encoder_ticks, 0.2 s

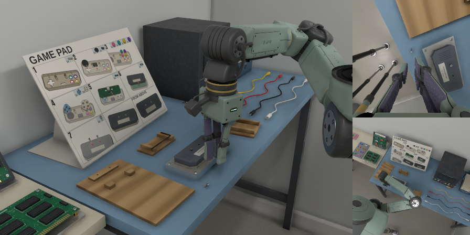R joints 61 101 -65 142 -64 96 16, 488 60 78, 0 1 -100, 93 -37 0, 16. Torso joints 570. Base. Camera 152 703 487, 52 -75 -41, -82 -57 0
2747,3194,1307,3664,1324,3139,2233,16,570,0,0,2048

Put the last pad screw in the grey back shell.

2728,3185,1264,3672,1284,3119,2238,16,570,0,0,2048
